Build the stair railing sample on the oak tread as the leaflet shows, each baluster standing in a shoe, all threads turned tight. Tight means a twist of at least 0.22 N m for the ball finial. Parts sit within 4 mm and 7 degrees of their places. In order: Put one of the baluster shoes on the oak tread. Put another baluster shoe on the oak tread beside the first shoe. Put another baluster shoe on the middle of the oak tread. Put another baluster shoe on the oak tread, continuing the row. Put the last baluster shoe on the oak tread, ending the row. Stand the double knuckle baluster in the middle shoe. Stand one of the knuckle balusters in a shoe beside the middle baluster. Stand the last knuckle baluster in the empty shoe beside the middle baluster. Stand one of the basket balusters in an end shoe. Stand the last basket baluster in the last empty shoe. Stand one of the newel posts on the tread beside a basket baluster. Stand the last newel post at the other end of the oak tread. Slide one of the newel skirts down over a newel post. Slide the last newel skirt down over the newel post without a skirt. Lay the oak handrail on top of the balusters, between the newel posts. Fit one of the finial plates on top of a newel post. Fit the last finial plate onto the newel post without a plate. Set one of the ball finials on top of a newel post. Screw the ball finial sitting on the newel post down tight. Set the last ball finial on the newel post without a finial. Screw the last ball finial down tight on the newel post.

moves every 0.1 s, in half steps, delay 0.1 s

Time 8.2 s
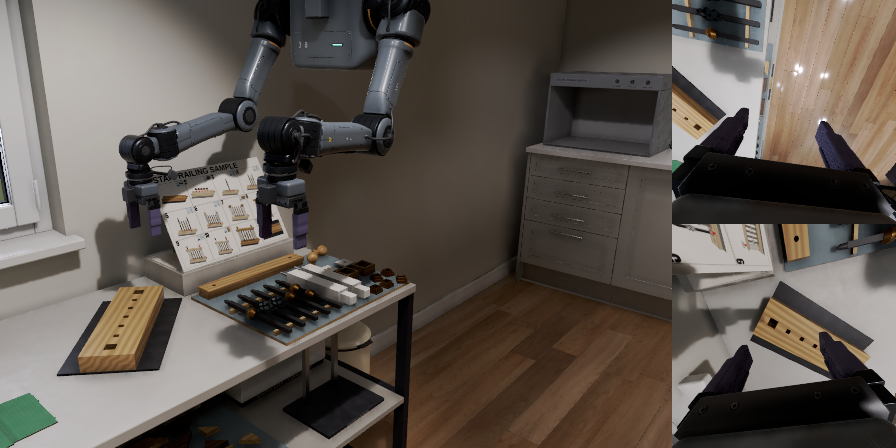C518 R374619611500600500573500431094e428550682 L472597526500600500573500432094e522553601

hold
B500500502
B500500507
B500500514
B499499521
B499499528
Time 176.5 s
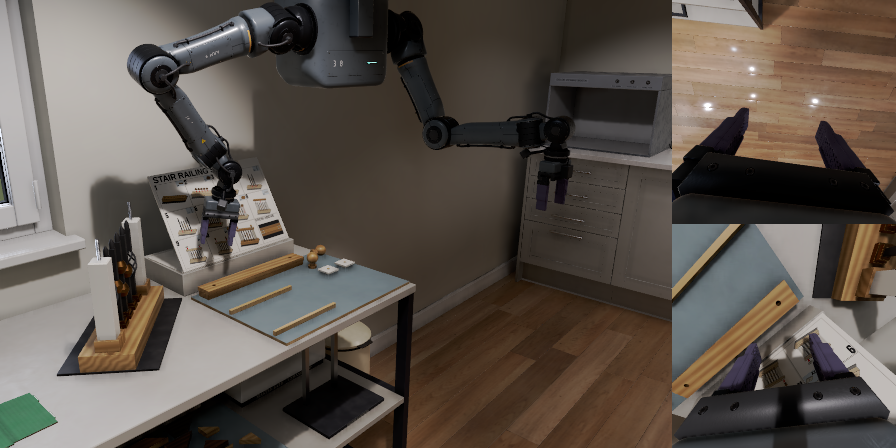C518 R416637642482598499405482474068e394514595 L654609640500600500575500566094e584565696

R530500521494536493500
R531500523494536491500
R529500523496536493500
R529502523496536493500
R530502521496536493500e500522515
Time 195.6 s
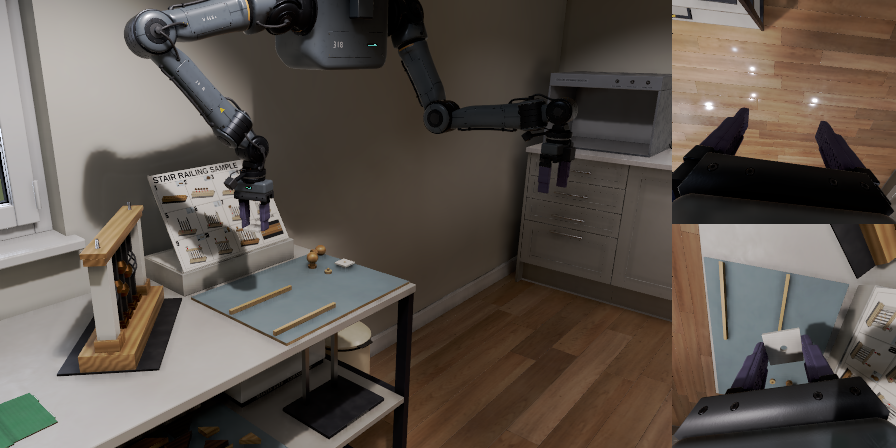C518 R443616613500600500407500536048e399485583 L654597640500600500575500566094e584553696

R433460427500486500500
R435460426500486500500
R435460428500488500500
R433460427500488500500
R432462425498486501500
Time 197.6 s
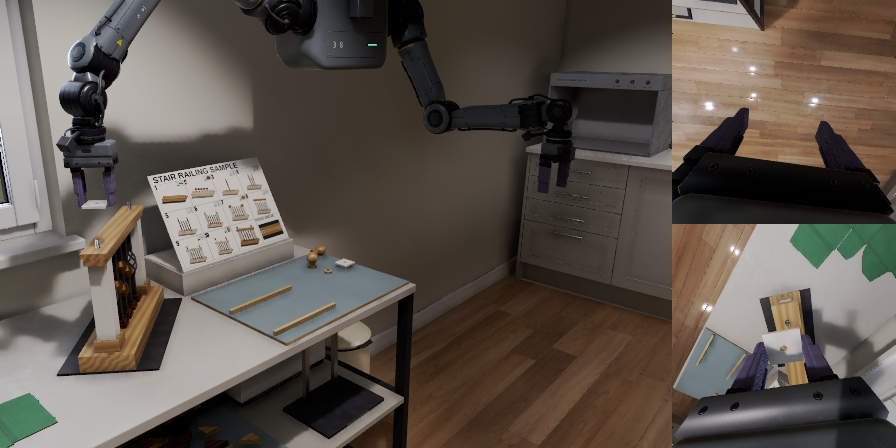C518 R374581539500600500401500490048e417454571 L654597640500600500575500566094e584553696

hold
hold
R500500500500498500500
hold
hold
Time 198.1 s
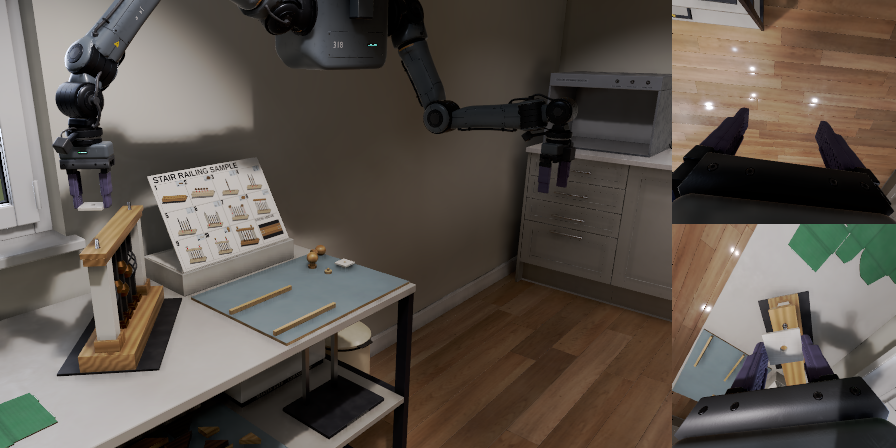C518 R373581538500600500401500489048e417455571 L654597640500600500575500566094e584553696

R500518500
R498536501e493530496
R499554502
R500560500500502500500
R500554500
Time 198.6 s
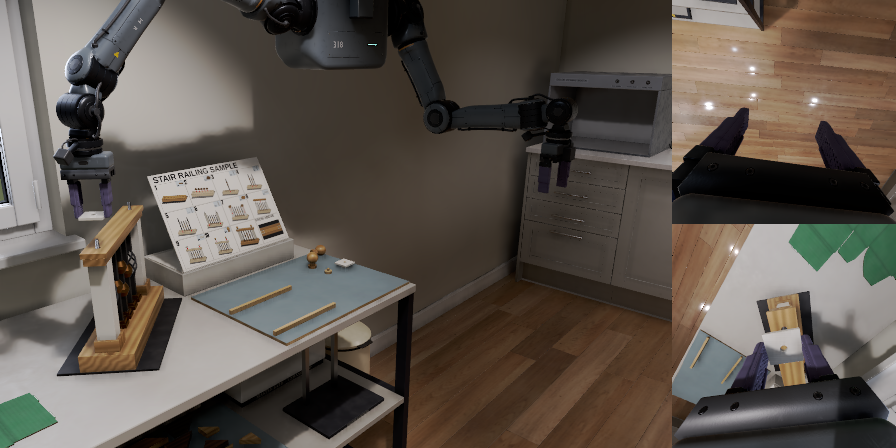C518 R373588538500600500401500489048e415461570 L654597640500600500575500566094e584553697

R498542501500500500500
R500526500
R500516500
R500512500
R501512502
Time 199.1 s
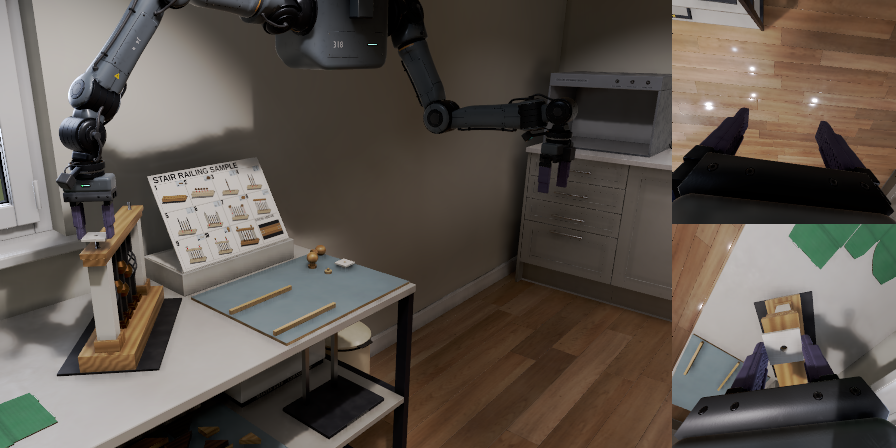C518 R373599538500600500401500489048e410470572 L654597640500600500575500566094e584553696

hold
hold
hold
R500512500
R500522500e485516512
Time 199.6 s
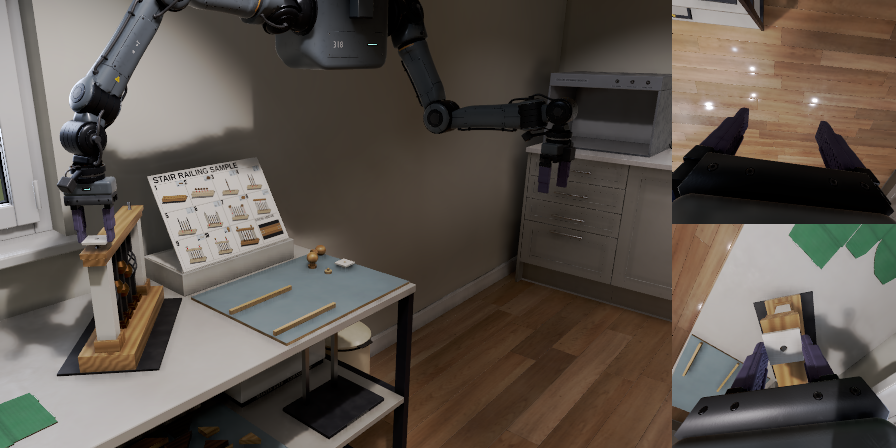C518 R373600538500600500401500489048e409471573 L654597640500600500575500566094e584553696

R500520500e483516513
R501510498500500500510e489506511
hold
R500502500
hold
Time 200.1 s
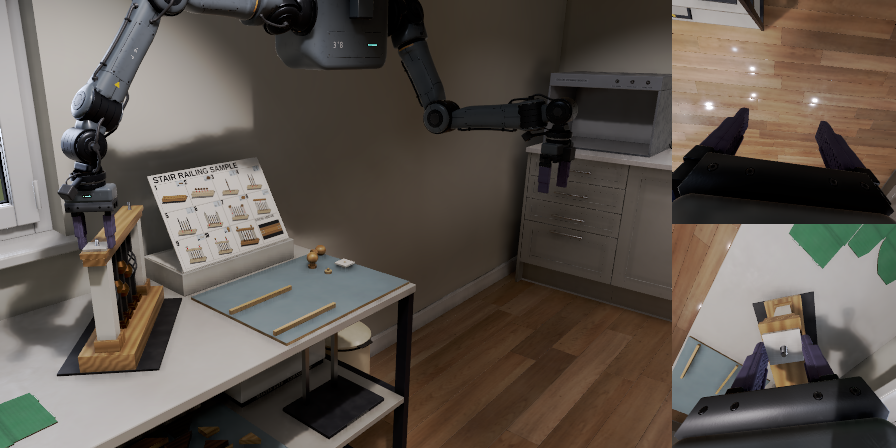C518 R373604538500600500401500489048e406473575 L654597640500600500575500566094e584553696

hold
hold
hold
hold
R502476499
R505454505500502500500
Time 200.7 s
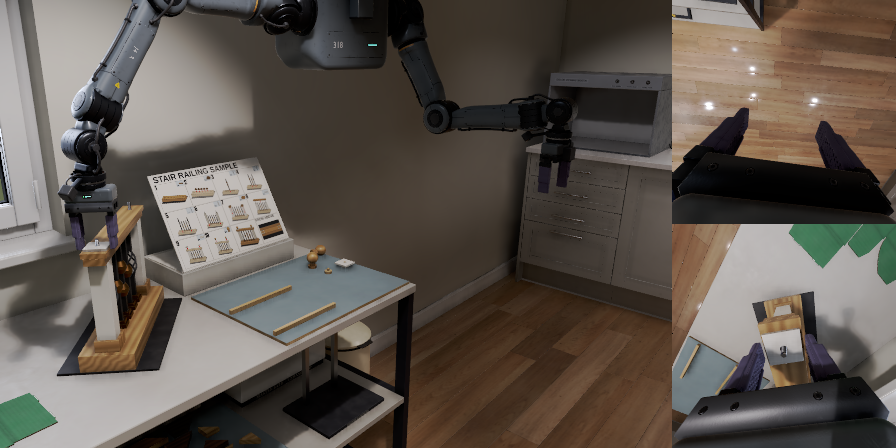C518 R373602538500600500401500489058e407472574 L654597640500600500575500566094e584553696

R526460526500514500500
R551484559500526500503
R568506575500534500500
R571516578500536500500
R571522580502536499500
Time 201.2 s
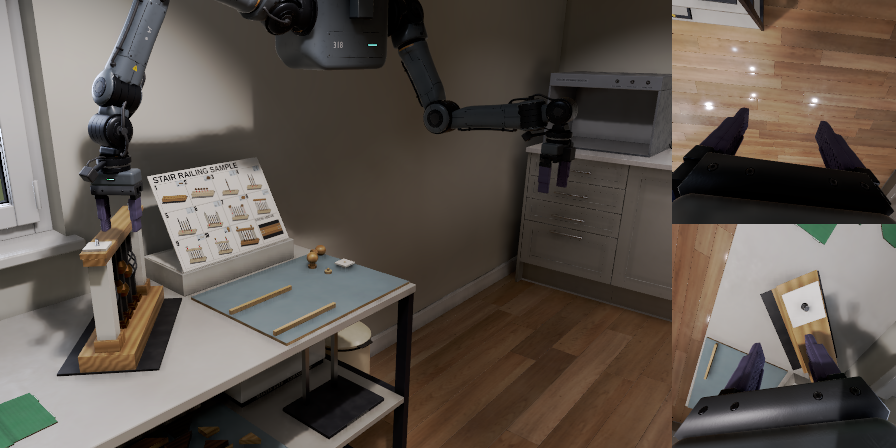C518 R386599553500600499401500513061e412459573 L654597640500600500575500566094e584553696

R573524580502536499500e502494499
R573524578500538500500
R573524578500538500500
R573526578501536498500
R573526578502536499500
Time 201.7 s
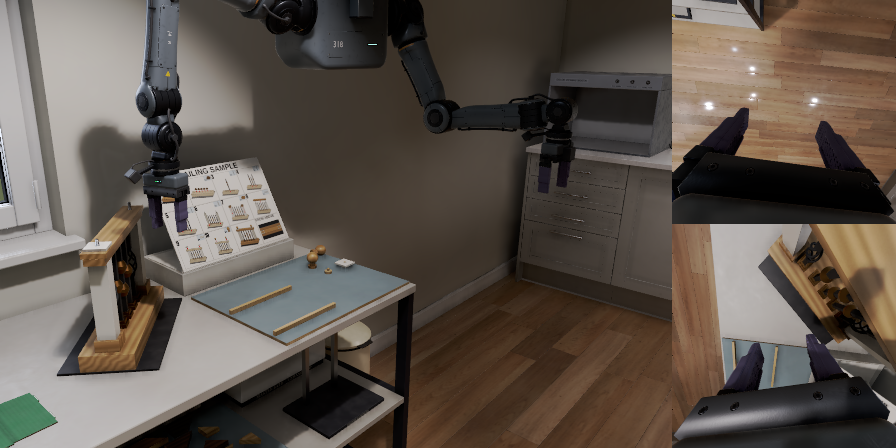C518 R404605572500600500410500544061e411459573 L654597640500600500575500566094e584552696

R573526578500536500500
R571528578500536500500
R571530580500536500500
R573528578500536500500
R571528578500536500500
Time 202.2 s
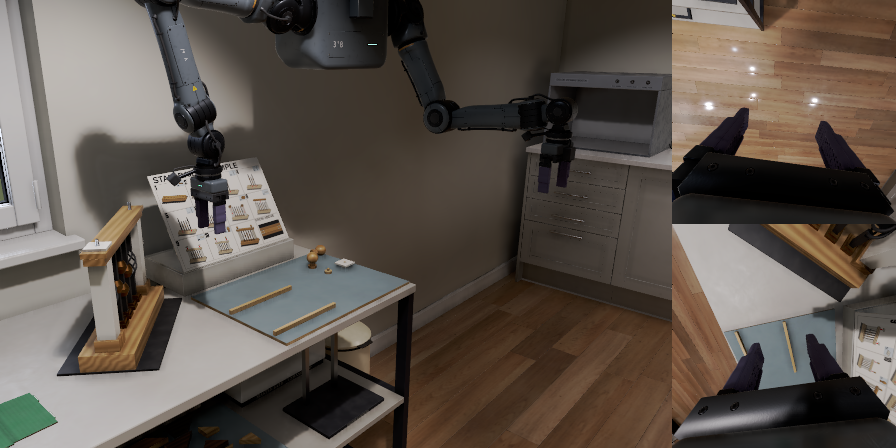C518 R426613596500600500433500575061e403472578 L654597640500600500575500566094e584552696

R570530577500536500500
R571532578500536500500
R573532578500536500500
R572532576500536500500
R570532577500536500500
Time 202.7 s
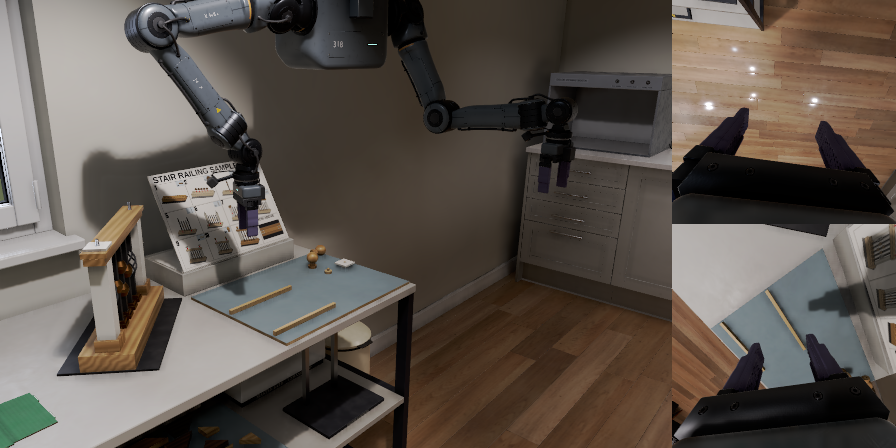C518 R444621615500600500460500592061e397492585 L654597640500600500575500566094e584552696

R570534577500536500500
R570534577502536499500
R570534577500536500500
R570534577500534500500
R569536579500534500500
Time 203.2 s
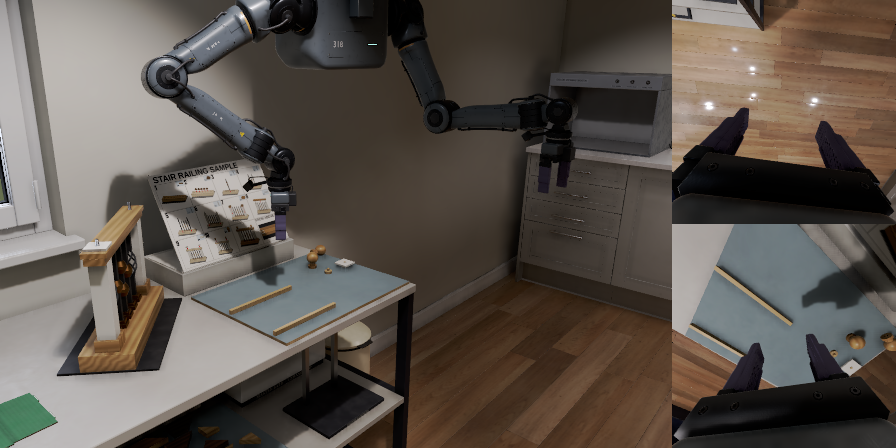C518 R464630636500600500493500600061e397519603 L654597640500600500575500566094e584552696

R570536575500536500500
R570538577500536500500
R570538575499534498500
R570538575499534498500
R568538575500536500500
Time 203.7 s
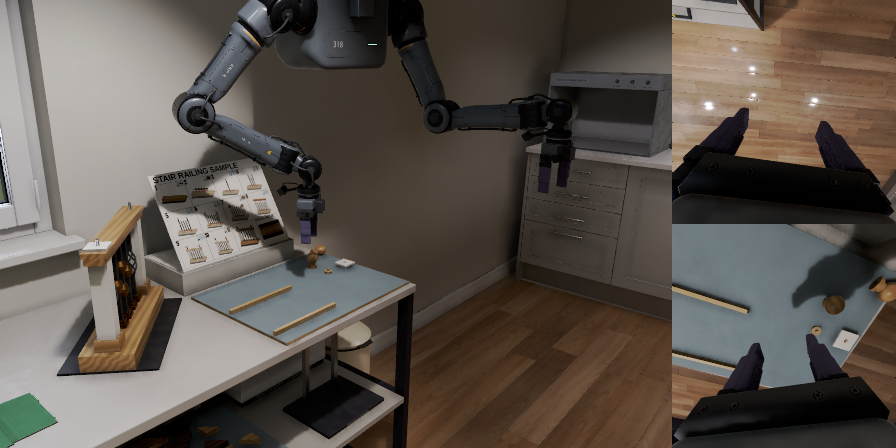C518 R485642659500600500530500595061e412545626 L654597640500600500575500566094e584552697

R568538577500536500500
R570540575500534500500
R569540573500534500500
R565538572500534500500
R551528559500526500500
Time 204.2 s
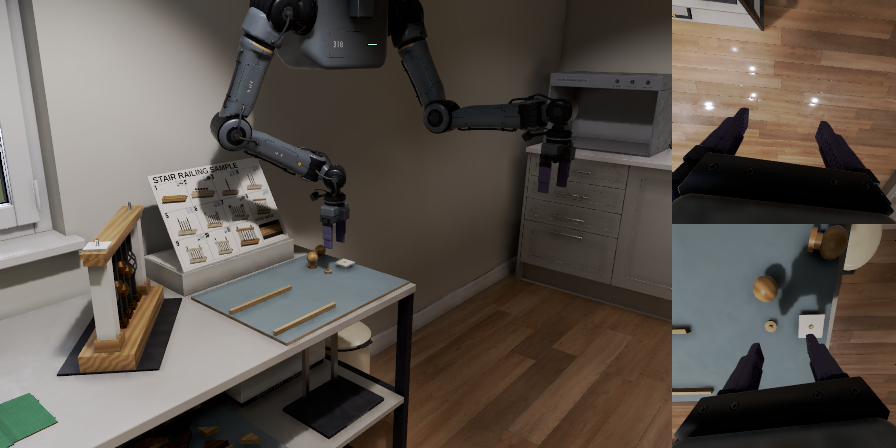C518 R502652678500600500557500582061e429556642 L654597640500600500575500566094e584552697

R536520540500518500500
R520512522500510500500
R509506512500506500500
hold
hold
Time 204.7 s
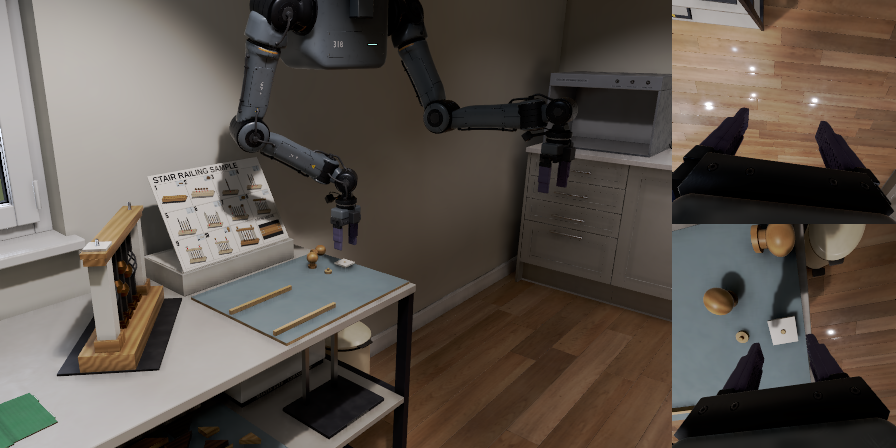C518 R509656686499600500568500574061e440558653 L654597640500600500575500566094e584552696

R500500500
hold
R500502500
R500516500
R500532500
R498546501499500498500
R498554501
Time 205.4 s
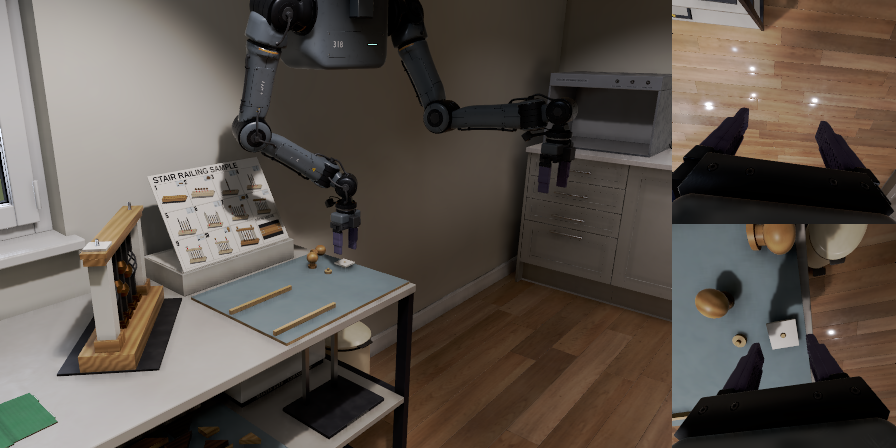C518 R509661686500600500568500574061e441558654 L654597640500600500575500566094e584552696

R498548499
R502534499
R502518499
R500506500502498499500
hold
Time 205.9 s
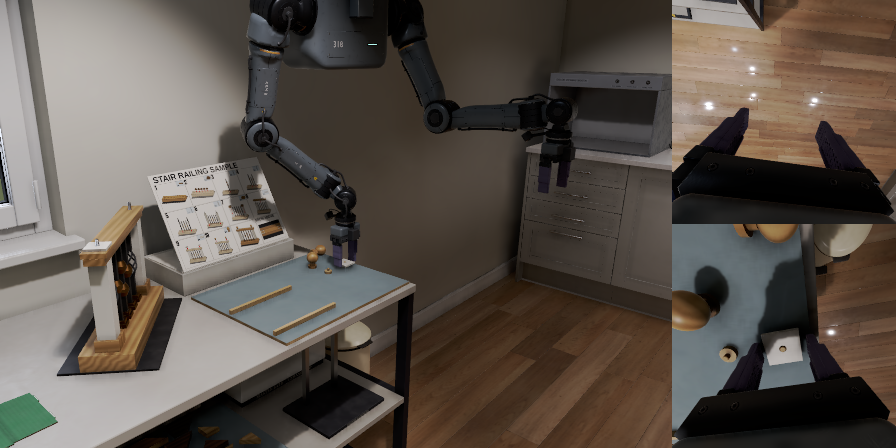C518 R509671686501600500567499574061e446559657 L654597640500600500575500566094e584552696

R498500499500500500476
hold
hold
hold
hold
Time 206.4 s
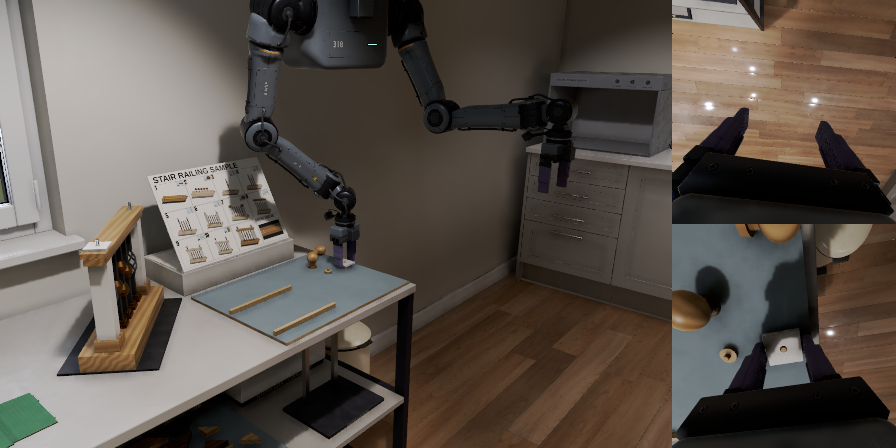C518 R509671686501600500567499574047e446559657 L654597640500600500575500566094e584552696

hold
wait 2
R500476500
R498446499
R486424493500502500500e452496469
R469414484498504501500
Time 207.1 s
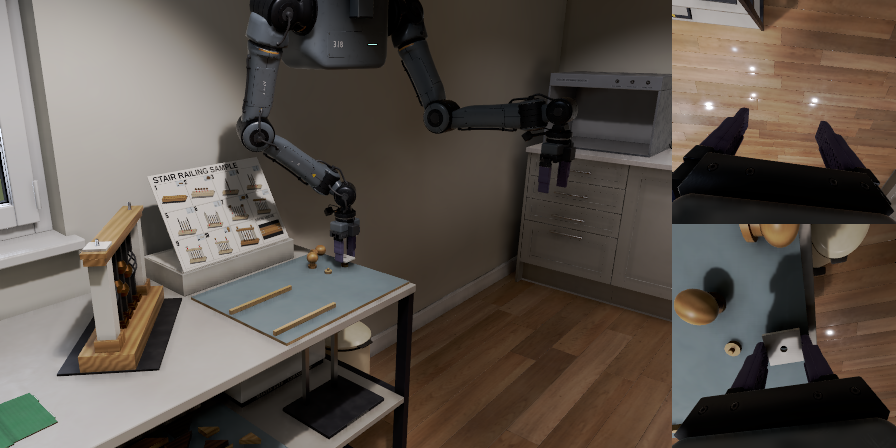C518 R509663685501600501567499574047e439558654 L654597640500600500575500566094e584553696

R445422471499508502500
R424436464501512502500
R414442459500512500500
R414444457500512500500
R414446457498512501500
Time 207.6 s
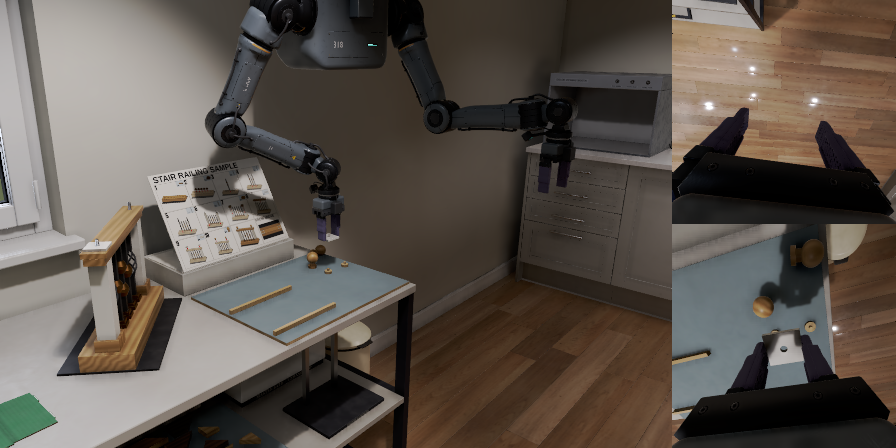C518 R493645678501600501573499568047e422553643 L654597640500600500575500566094e584553696

R414446457498512501500e429450444
R412446455501512502500e429440442
R412448455501512502500e430430446
R412450455500512500500e434420445
R413450455498512501500e440416437
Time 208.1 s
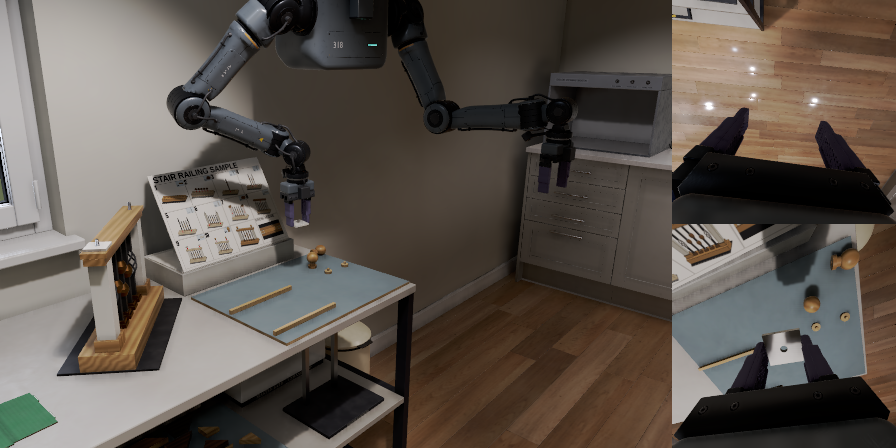C518 R470630666500600501580500559047e402537629 L654597640500600500575500566094e584553696

R413450455498514501500
R413452455500514500500
R412452455500512500500
R412452455500512500500
R412454457500512500500
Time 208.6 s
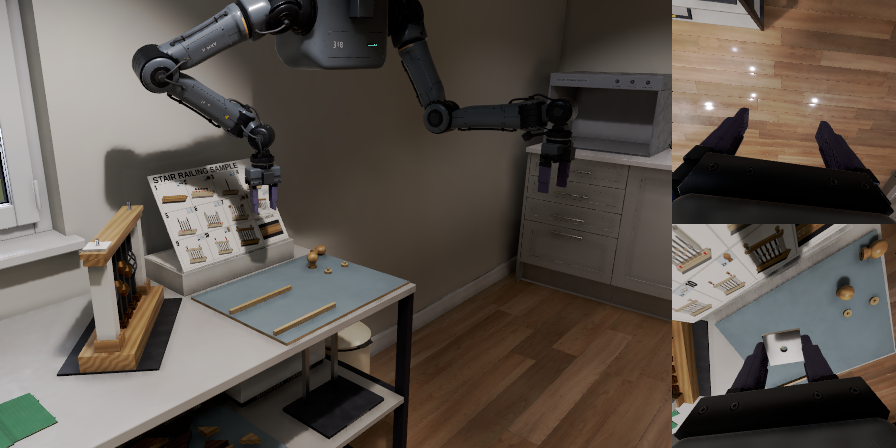C518 R446616654500600500587500549047e390511610 L654597640500600500575500566094e584553696

R412456455500512500500
R409456454500512500500
R412456455500514500500
R412456455500514500500
R410458456500512500500
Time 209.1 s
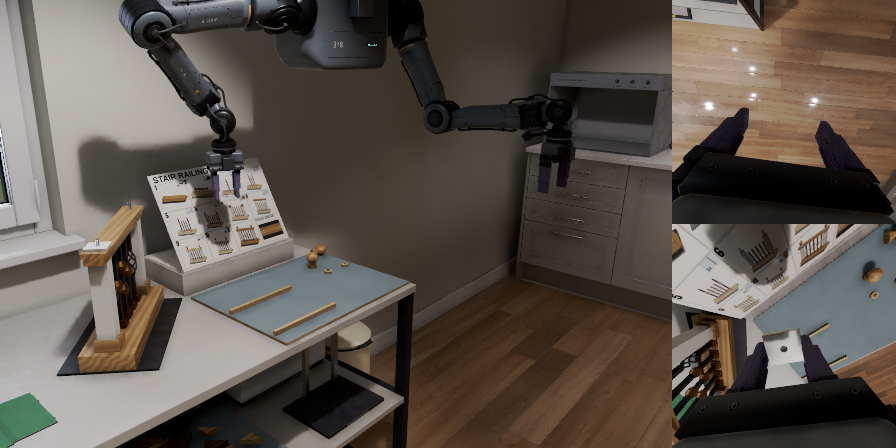C518 R421603642500600500593500538047e395486588 L654597640500600500575500566094e584553696

R409460454500512500500e539440461
R409460452500512500500
R409460452500512500500
R409462454500514500500e524460483
R409462454498514501500e513466494
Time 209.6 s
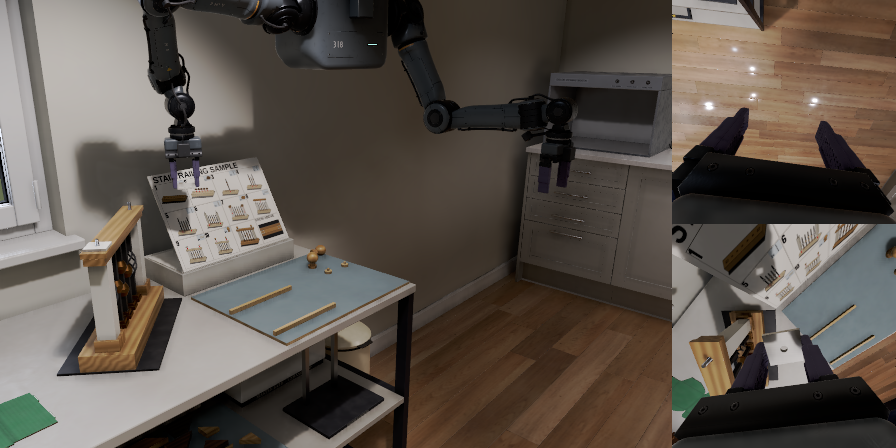C518 R396592629500600501596500527047e405470576 L654597640500600500575500566094e584553696

R409462454498512501500e511476495
R407464454500512500500e511488493
R414470457500512500500
R434484468501510502500
R459498480501506502500
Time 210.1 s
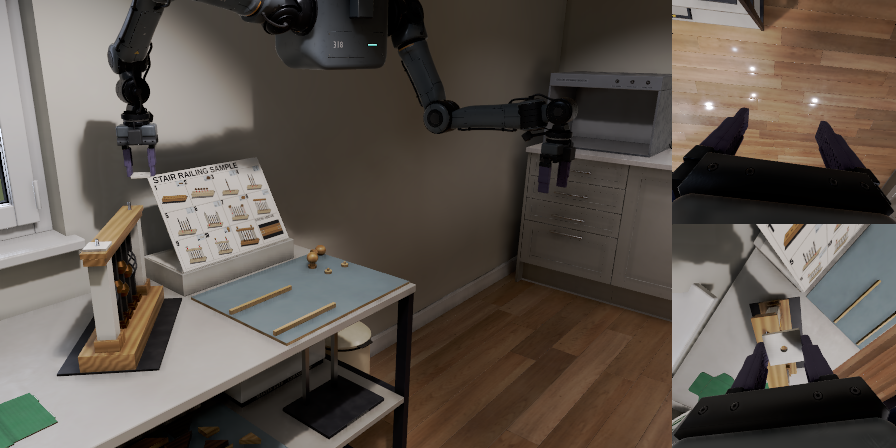C518 R369581616500600500599500513047e408464575 L654597640500600500575500566094e584553696

R478504489500504500500
R488504495
R495502497
hold
hold
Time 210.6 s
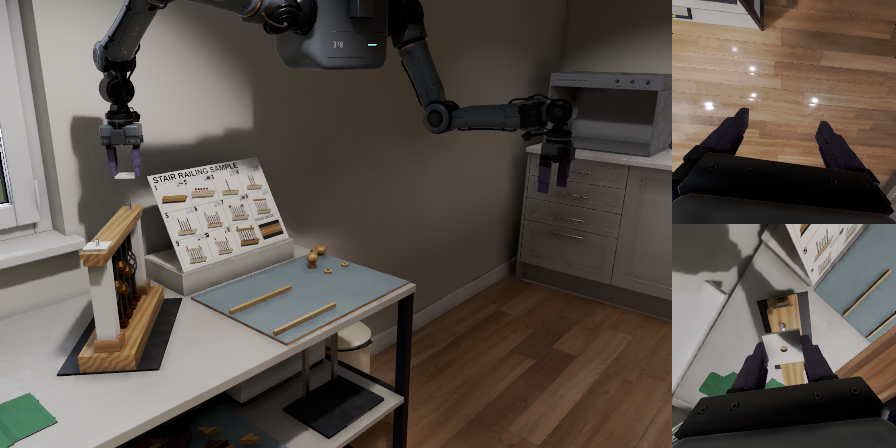C518 R364582613500600500599500511047e407465575 L654597640500600500575500566094e584553696

R500516500
R500534500498500501500
R500552500
R498560501
R499554498
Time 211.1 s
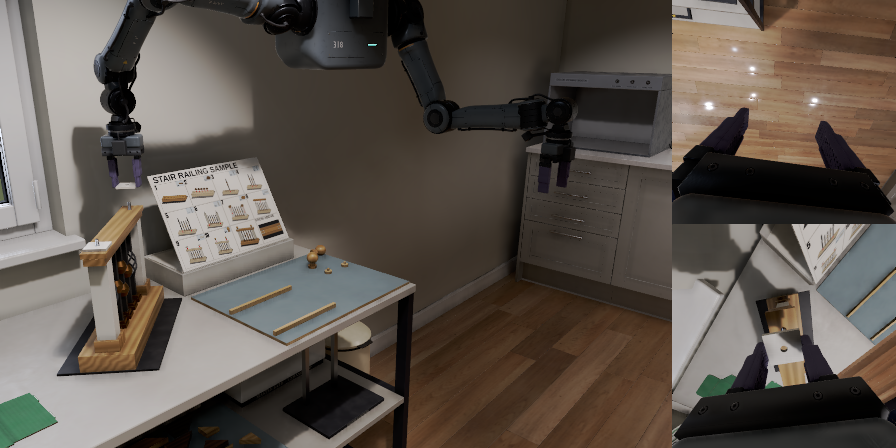C518 R364592613500600500599500511047e403470578 L654597640500600500575500566094e584553696

R500540500
R500526500499500502500
R500514500
R499510498
R500512500
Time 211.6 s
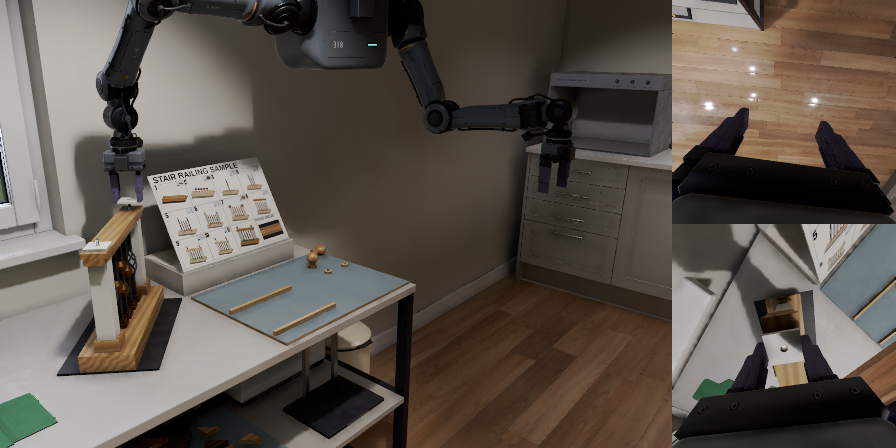C518 R364599613499600499599501511047e401473580 L654597640500600500575500566094e584553696

R501508502
hold
hold
hold
hold
R500512500
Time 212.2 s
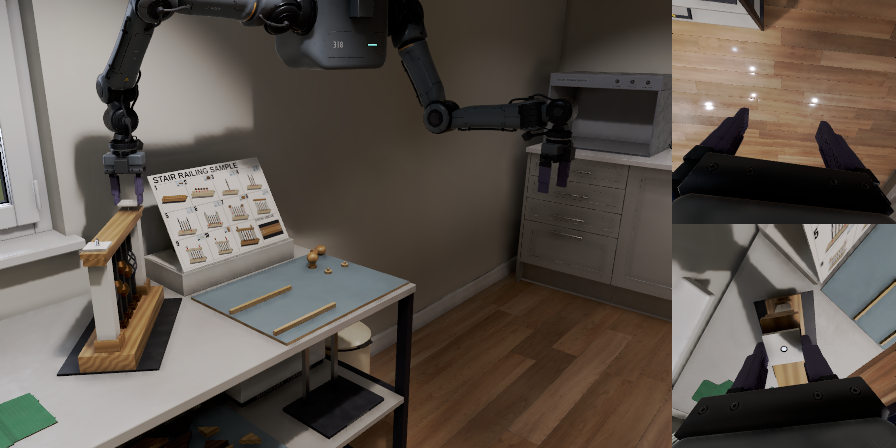C518 R364600613499600499599501511047e400474581 L654597640500600500575500566094e584553696

R500522500
R500518500
R500510500500500500510
hold
hold
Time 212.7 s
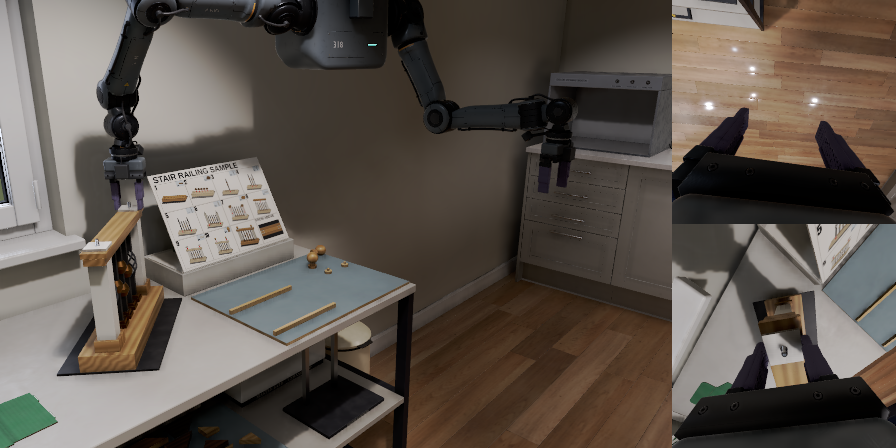C518 R364604613499600499599501511047e399476582 L654597640500600500575500566094e584553696

hold
hold
hold
R500478500
R505456503
R527464522505492503500
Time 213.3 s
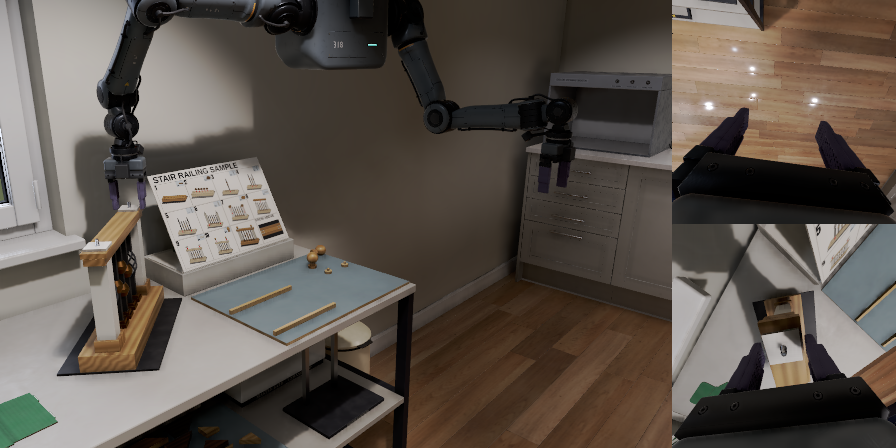C518 R364602613499600499599501511057e399475581 L654597640500600500575500566094e584553696

R552484546507484504493
R570506560508480506500
R575520565510478508500
R577528564510476508500
R577528564510474508500
